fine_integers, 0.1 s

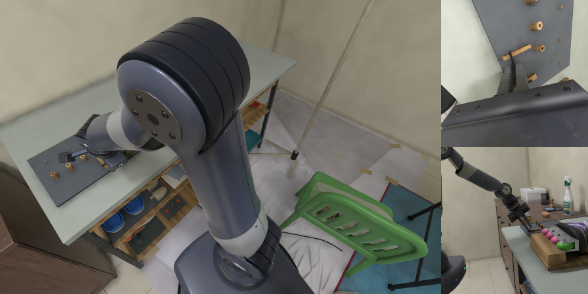R 492 218 44, 49 12 -86, 84 22 50, 9. Base. Camera -5 140 560, 52 -36 -78, -55 -83 1
49175,21845,4358,16799,21849,5807,911,0,0,0

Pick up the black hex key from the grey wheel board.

49582,21882,3546,16763,21844,5817,959,2,2,0
